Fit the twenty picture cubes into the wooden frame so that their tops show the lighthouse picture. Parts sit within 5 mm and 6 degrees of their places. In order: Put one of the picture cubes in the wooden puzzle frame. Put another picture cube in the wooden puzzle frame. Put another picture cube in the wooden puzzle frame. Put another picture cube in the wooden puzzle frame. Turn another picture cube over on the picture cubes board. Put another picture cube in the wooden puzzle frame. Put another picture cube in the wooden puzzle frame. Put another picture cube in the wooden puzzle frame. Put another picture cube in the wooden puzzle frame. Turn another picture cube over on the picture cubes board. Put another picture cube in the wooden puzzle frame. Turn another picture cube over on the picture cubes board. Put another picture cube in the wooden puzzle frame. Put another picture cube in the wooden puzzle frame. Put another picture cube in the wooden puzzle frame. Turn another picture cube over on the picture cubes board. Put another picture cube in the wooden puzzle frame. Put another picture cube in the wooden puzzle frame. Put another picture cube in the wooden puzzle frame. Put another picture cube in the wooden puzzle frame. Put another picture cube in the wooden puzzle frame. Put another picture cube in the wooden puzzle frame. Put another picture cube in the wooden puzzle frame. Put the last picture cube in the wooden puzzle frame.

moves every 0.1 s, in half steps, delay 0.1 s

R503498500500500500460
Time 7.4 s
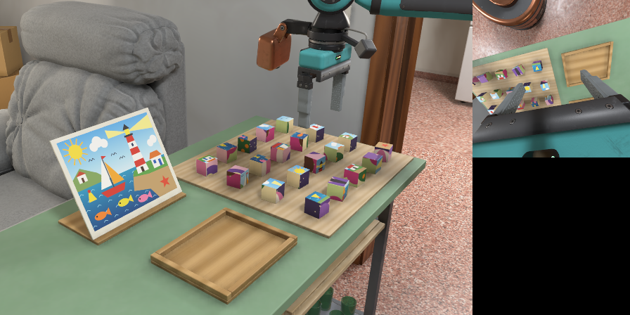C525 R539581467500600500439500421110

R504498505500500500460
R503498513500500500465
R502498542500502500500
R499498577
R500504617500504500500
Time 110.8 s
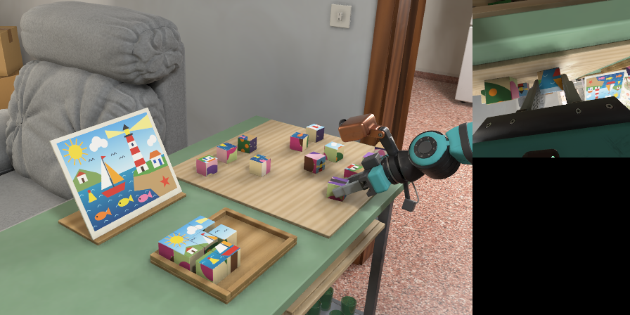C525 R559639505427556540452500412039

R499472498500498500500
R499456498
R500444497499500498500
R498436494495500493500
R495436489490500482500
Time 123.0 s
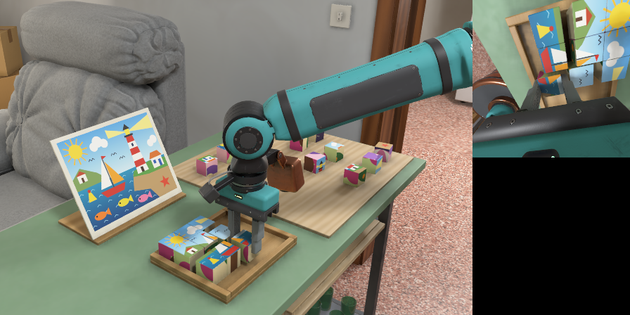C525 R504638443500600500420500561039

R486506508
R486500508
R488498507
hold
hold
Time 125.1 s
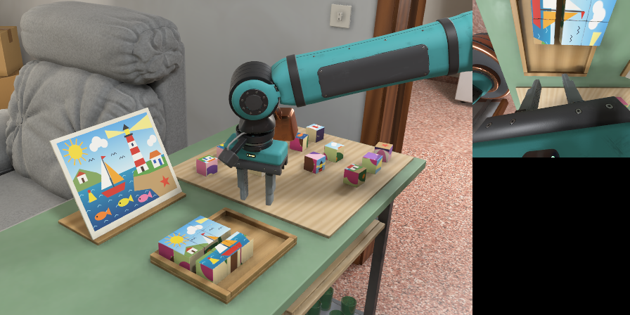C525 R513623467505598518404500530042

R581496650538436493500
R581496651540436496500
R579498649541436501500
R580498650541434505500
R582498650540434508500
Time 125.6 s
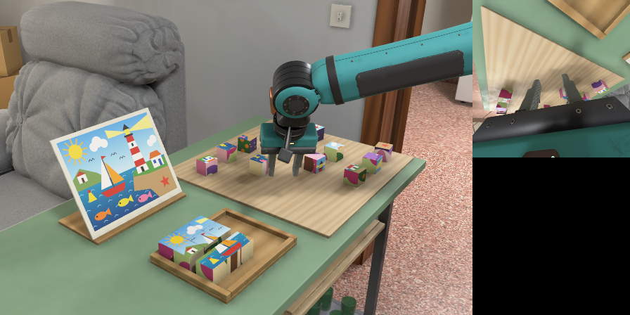C525 R528623497493590543401500485042

R581498650539434511500
R580498646536436514500
R577498640535438517500
R572500632531442520500
R564502617527448519500
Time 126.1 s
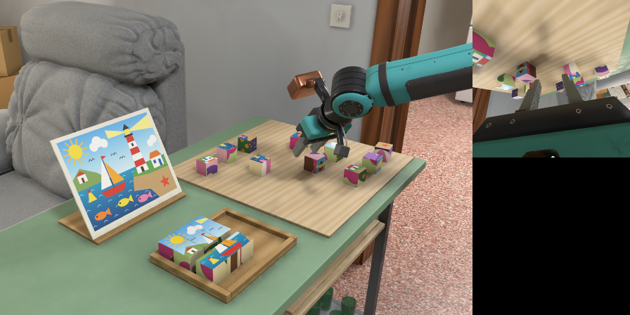C525 R543623526464577553417500444042

R553504595523458517500
R540506571517472514500
R527510547513482509500
R516510525
R508512509503496503500
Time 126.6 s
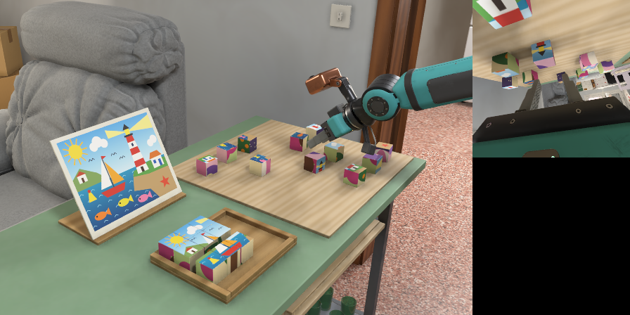C525 R551625540447567551431500428042

R503508503
R503506500
hold
hold
hold
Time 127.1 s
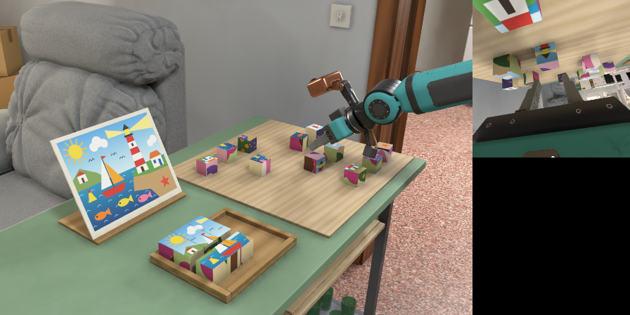C525 R551627541446567551431500428042

hold
hold
R500498497
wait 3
R501514498500500500520
R501532498
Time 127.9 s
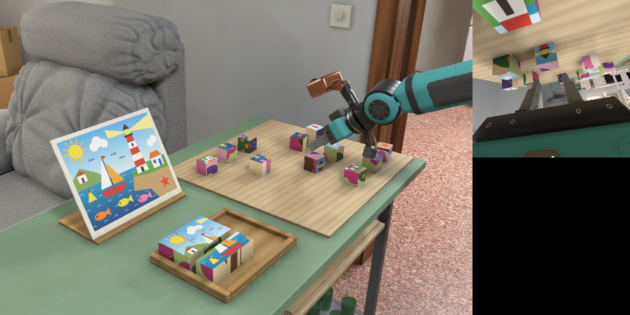C525 R551627541446567551431500428057

R501554498
R501566498
R500556500
R501540498
R501520498
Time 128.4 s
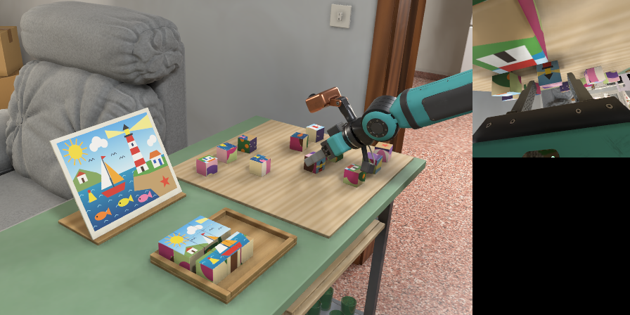C525 R551638541446567551431500428062

hold
hold
hold
hold
R501498498500500500472
hold
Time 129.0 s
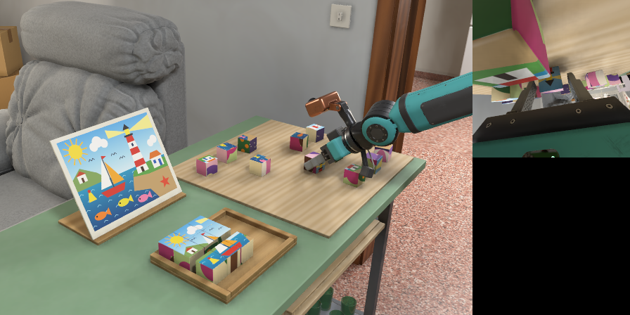C525 R551639541446567551431500428058

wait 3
R501498498500500500493
R501498498500500500504
hold
R501492498
R501486498
R501466498
R500440497498500499500
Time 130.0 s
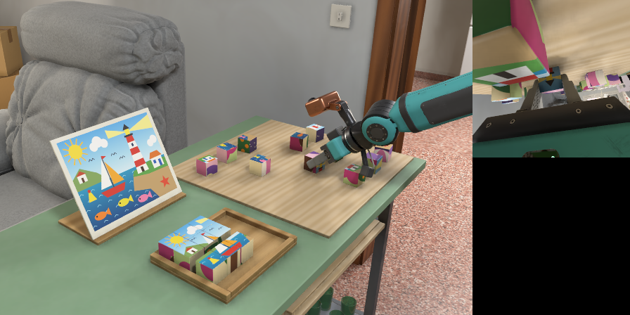C525 R551638540446567551431500428039

R492422488492500491500
R482418474483500483500
R468434457471500470500
R454458440458500456500
R445478426448500447500
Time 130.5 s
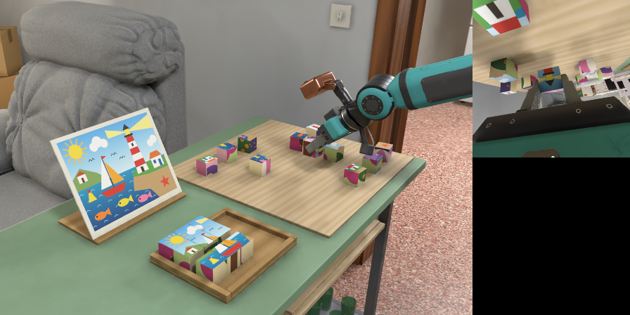C525 R548625536454577544431500428039

R439490418444500443500
R439496415442500439500
R438498413441498437500
R438498414440500438500
R439498414440500438500
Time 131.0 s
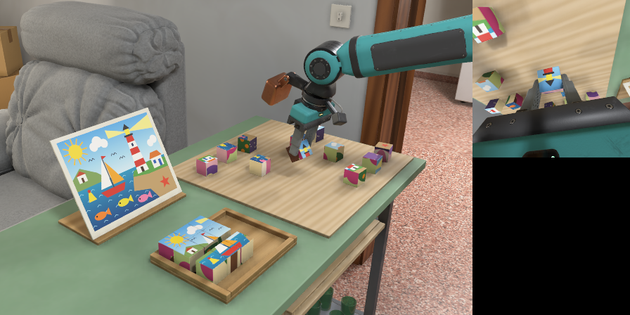C525 R536624521491599510431500428039

R442500417441500440500
R443506422443500443500
R449518433451500450500
R461536447460500461500
R474550461472500471500
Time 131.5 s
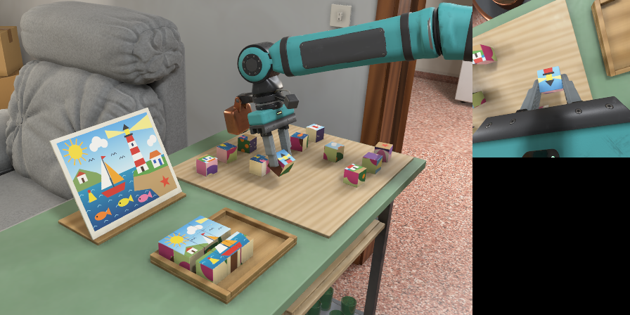C525 R524625505528592473431500428039

R486558478
R494556489491500492500
R499546496
R502534499
R503520500
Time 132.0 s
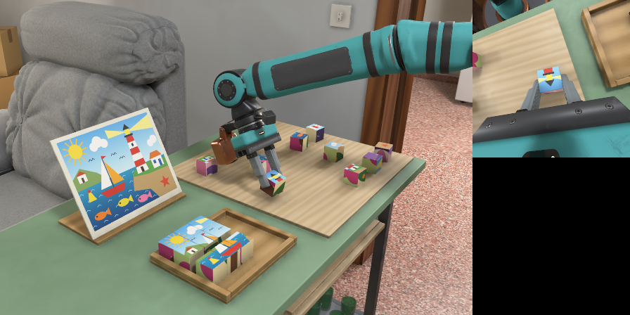C525 R521637501538586464431500427039

R503510500
hold
hold
hold
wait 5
R503498500500500500523
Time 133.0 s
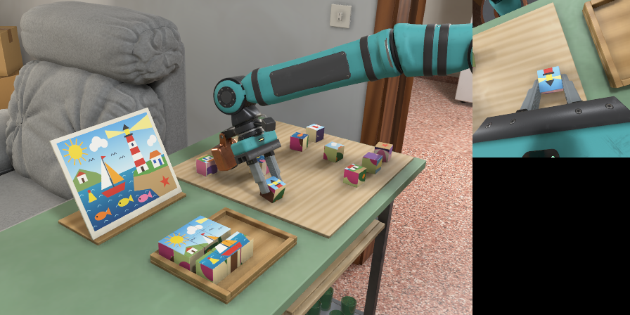C525 R521638501537586464431500427039

hold
hold
hold
R501492502
R501486502
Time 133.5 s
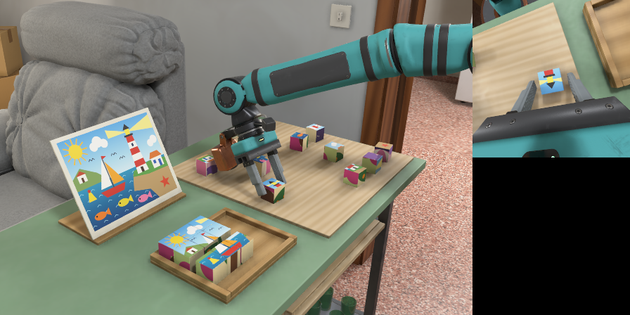C525 R521638501538585464431500427062

R503472500
R503454500501502502500
R503446500503508503500
R503450500507520505500
R502466499512540508500
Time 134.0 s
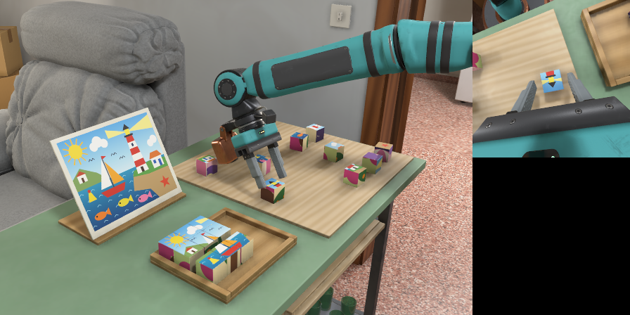C525 R521632502536586464430500429062

R501482499519564512500
R503490500525586514500
R503494500531600515500
R502496501536608511500
R500496500539610506500
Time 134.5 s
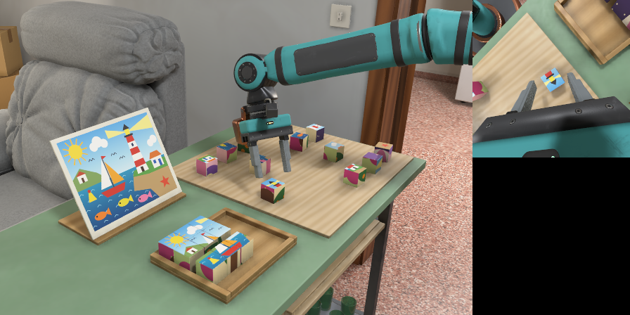C525 R521629501511594467404501472062

R500498500539610502500
R500498500537608495500
R502498500533600491500
R502496501528588489500
R502498499521570489500
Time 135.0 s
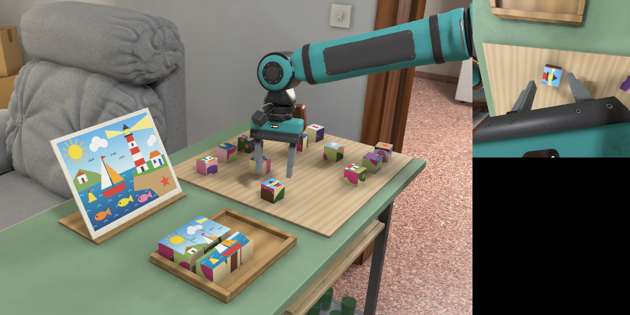C525 R521629502496599490411501545062

R500498500516550491500
R502498499510530493500
hold
R503496500501506499500
hold
